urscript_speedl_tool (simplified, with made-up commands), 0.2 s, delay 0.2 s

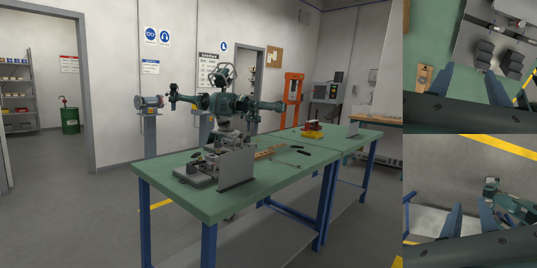R -252 280 2167, 1 100 0, 34 0 94, 26. L 399 372 1736, -1 100 -1, -72 0 69, 52. Base. Camera 502, 1 23 97, 100 -3 0

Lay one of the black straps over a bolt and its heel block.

right: speedl(in_tool([0.000, 0.000, 0.000, 0.00, 0.00, 0.00]), a=5)
right: rq_move(194)
left: speedl(in_tool([-0.056, -0.236, 0.057, 0.00, -0.04, -0.83]), a=5)
left: rq_move(135)
set_base([0.000, 0.000, 0.00])
